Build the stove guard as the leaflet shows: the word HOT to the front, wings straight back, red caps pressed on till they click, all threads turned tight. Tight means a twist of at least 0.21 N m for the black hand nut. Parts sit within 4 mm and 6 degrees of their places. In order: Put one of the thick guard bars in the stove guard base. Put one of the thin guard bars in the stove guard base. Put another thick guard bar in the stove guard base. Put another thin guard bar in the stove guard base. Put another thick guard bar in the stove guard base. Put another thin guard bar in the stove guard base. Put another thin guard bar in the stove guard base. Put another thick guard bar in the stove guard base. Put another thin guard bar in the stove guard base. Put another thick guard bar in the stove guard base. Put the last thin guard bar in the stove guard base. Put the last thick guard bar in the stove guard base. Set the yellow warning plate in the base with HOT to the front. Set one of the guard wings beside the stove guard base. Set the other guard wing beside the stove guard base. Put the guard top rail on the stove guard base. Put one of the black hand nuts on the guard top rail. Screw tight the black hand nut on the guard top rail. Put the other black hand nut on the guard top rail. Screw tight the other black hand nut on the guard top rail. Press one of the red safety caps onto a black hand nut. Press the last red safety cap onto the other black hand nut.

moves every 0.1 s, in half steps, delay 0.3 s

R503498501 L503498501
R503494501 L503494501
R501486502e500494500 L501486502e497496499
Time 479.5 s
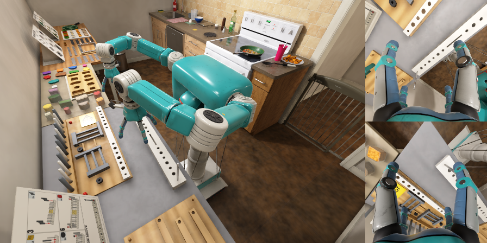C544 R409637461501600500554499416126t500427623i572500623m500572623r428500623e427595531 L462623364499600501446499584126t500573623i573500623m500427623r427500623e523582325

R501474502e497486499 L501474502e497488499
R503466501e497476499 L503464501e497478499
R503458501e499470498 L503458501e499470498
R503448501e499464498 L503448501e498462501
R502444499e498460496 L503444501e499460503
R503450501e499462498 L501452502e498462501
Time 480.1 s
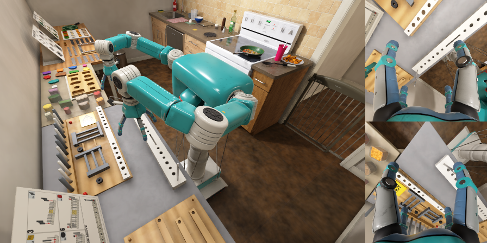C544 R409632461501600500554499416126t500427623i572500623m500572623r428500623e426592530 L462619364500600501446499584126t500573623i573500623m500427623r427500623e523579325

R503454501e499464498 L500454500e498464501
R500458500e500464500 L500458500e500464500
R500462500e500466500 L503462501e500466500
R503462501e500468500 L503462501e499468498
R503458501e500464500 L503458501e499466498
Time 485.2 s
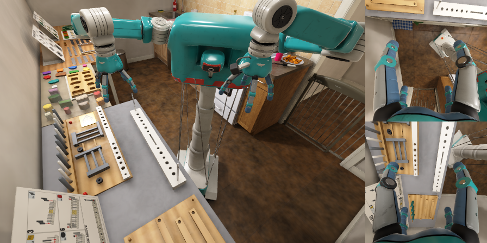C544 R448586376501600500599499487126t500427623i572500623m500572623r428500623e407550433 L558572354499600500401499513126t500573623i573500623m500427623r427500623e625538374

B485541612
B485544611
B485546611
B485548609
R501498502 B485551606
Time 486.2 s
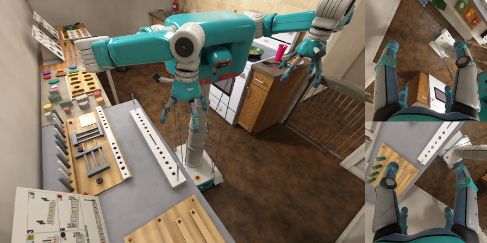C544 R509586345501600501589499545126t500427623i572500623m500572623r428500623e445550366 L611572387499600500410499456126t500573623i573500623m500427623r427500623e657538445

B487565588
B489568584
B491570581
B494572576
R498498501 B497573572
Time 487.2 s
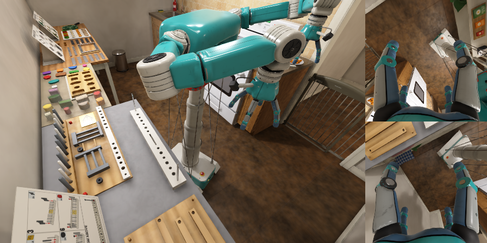C544 R566586348500600501557499582126t500427623i572500623m500572623r428500623e497550338 L636572434500600499442499418126t500573623i573500623m500427623r427500623e650538503

B500580513
B499578533
hold
B499578518
L505500496 B492578485
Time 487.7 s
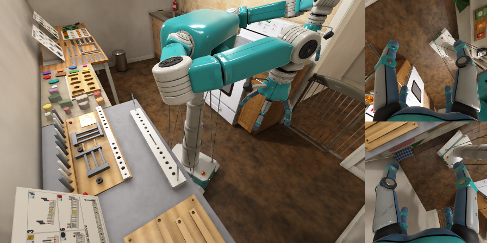C544 R570586348501600501555499584126t500427623i572500623m500572623r428500623e502550336 L637572437500600500445500417126t500573623i573500623m500427623r427500623e649538507

R481496491 B478577487
B468573503
R480486524 B460571499
B452570494
B447568489
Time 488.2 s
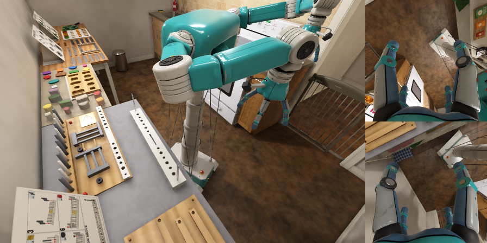C544 R570587350499600501555499583126t500427623i572500623m500572623r428500623e495550341 L638573438499600500444499417126t500573623i573500623m500427623r427500623e645538510

R510508483 L509506481 B441567482
B437567478
L494494511 B434564478
B432560481
R497496503 B433557481
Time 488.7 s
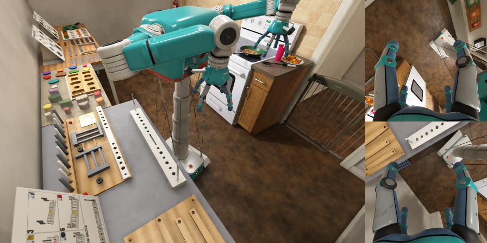C544 R527586367500600501565499576126t500427623i572500623m500572623r428500623e456550364 L606572446499600500434500425126t500573623i573500623m500427623r427500623e625538514

B436555479
B439555478
R501496502 L501498502 B444553481
B450550487
B458547493
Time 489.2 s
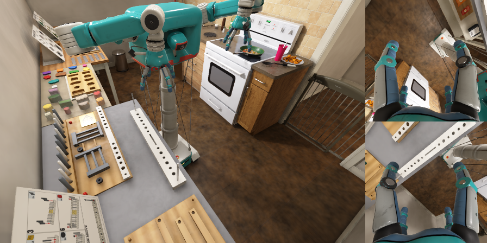C544 R483585393501600500576499566126t500427623i572500623m500572623r428500623e409550403 L572572460500600499424499435126t500573623i573500623m500427623r427500623e600538523

B466546497
R505502491 B476546502
B486546508
B495545515
L504500498
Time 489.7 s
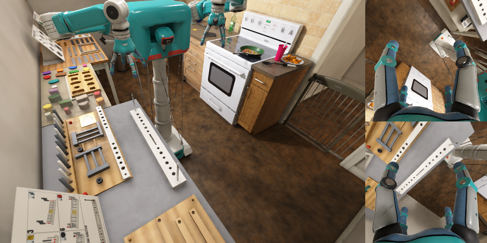C544 R448585418501600500583499555126t500427623i572500623m500572623r428500623e378550435 L545571473500600499416499445126t500573623i573500623m500427623r427500623e582538532

hold
hold
L494496502
hold
hold
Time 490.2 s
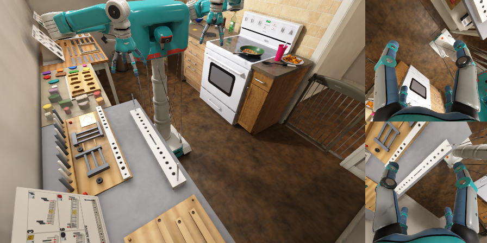C544 R449586422501600501582499557126t500427623i572500623m500572623r428500623e380550436 L545572479500600500418499443126t500573623i573500623m500427623r427500623e581538539

hold
hold
hold
R477508501500496500500t500503500i497500500m500497500r503500500 L495498509 B500500500
R450518506501492497500t500512500i489500500m500488500r512500500 L493500520e507492512
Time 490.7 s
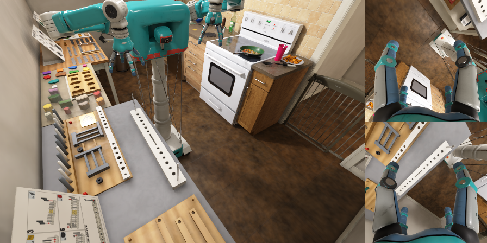C544 R446586423501600500583499555126t500427623i572500623m500572623r428500623e377550438 L543572478500600499416499445126t500573623i573500623m500427623r427500623e580538537

R421532509501486497500i488500500 L494500526e508480518
R396546505501482497500t500510499i490500499m500490499r510500499 L489502526e507484517
R382556504504478498500t500507499i490500499m500490499r510500499 L490506528
R379558507504476500500t500506500i489500500m500489500r511500500 L492506532
R380558513504476500500t500505500i488500500m500488500r512500500 L494504533
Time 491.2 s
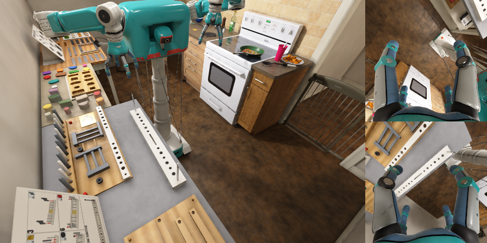C544 R437590423501600501580498560112t500437624i563500624m500563624r438500624e368550443 L543573481500600499417499445126t500573623i573500623m500427623r427500623e582536540

R381556517504476500500t500505500i488500500m500487500r513500500 L493504535
R382556519502476499500t500507500i488500500m500488500r512500500 L492504534
R382558519502478499500t500508500i488500500m500488500r512500500 L493506531
R383560525501478497500t500509500i488500500m500488500r512500500 L493506531
R384560529499476498500t500509500i488500500m500488500r512500500 L494504533
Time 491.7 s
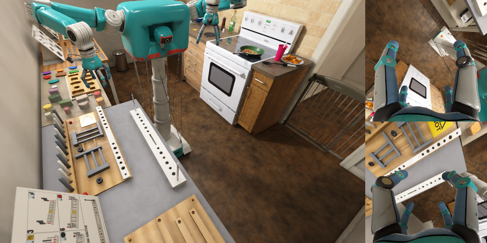C544 R404607425502600505565495576086t500447623i547500623m500547623r453500623e347540465 L540575489500600499416499445126t500573623i573500623m500427623r427500623e585536544

R384558533497476499500t500512500i488500500m500488500r512500500 L492504534
R385558537497476499500t500512500i495500500m500495500r505500500e493484531 L492506534
R391558539496476500500t500512500i495500500m500495500r505500500 L492506532
R395558539496478500500t500509500i499500500m500499500r501500500 L493504531
R404552540496480502500t500505498i488500496m500488496r512500496 L493504531
